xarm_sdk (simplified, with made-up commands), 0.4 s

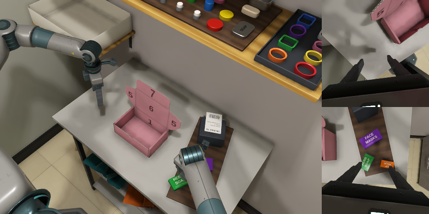R 544 -387 122, 20 -1 -98, -11 -99 -1, 103. L 591 180 148, -4 -1 -100, -49 -87 3, 90. Base. Camera 88 -530 1142, 51 35 -78, 62 -78 6
right.set_servo_cartesian([544.4, -387.4, 122.2, -179.2, -11.5, -6.3])
right.set_gripper_position(684)
left.set_servo_cartesian([590.6, 179.7, 148.2, 178.2, 1.7, -29.3])
left.set_gripper_position(598)
base.move(0.0, 0.0, 0.0)

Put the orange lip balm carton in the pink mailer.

right.set_servo_cartesian([545.6, -456.4, 117.1, -179.7, -7.0, -8.4])
left.set_servo_cartesian([590.4, 179.3, 146.8, 178.4, 2.1, -29.3])
